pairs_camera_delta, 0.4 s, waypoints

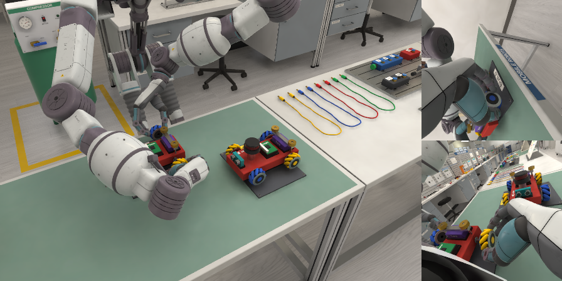R -91 87 1040, -38 3 92, 87 -32 37, 45, tips 23 25 153, 34 92 155, 8 88 154. L -197 -42 1183, 35 94 -1, 87 -32 37, 42, tips 21 -26 153, 34 -84 154, 8 -94 155. Base. Camera 780, -1 -77 -64

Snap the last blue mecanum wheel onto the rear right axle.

R: position x=+0 y=+0 z=+1 rotation rx=+0.1 ry=+0.0 rz=+0.1 grip=-15 thumb thumb_x=+6 thumb_y=+47 thumb_z=-17 index index_x=-4 index_y=-30 index_z=-8 middle middle_x=-1 middle_y=-20 middle_z=-8 | L: position x=+2 y=+7 z=+5 rotation rx=+0.1 ry=+0.0 rz=+0.2 grip=-15 thumb thumb_x=+2 thumb_y=-45 thumb_z=-16 index index_x=-3 index_y=+20 index_z=-6 middle middle_x=+0 middle_y=+30 middle_z=-11 | base forward=+0 left=+0 turn_left=+0.0
